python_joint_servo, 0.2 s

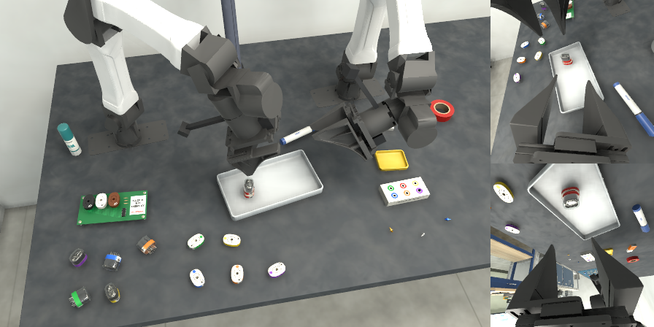R joints 43 3 99 54 80 -26, 307 -50 136, 17 40 -90, -94 33 -3, 56. L joints 7 -3 128 48 31 71, 281 104 154, -4 -86 -50, -88 27 -39, 44. Camera 788 -183 820, -56 15 -81, 26 97 -1
right.servo_j([0.758, 0.059, 1.724, 0.940, 1.393, -0.448])
right.gripper.move(0.056)
left.servo_j([0.121, -0.056, 2.230, 0.838, 0.534, 1.248])
left.gripper.move(0.044)

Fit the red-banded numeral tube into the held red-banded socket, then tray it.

right.servo_j([0.758, 0.058, 1.707, 0.977, 1.393, -0.449])
